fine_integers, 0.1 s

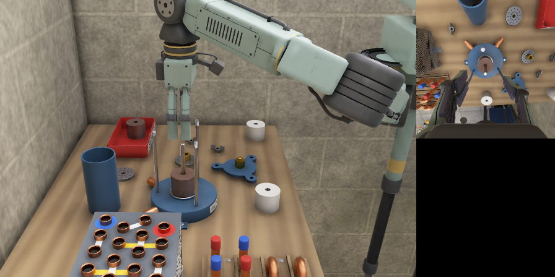R 674 133 196, 0 0 -100, -1 -100 0, 73. Base. Camera 564 933 568, 6 -89 -45, -100 -7 0
67387,13265,19579,31388,-217,-10,7277,0,0,0

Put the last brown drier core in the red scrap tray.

67458,13335,18579,31389,-215,-25,7276,-9,-18,1
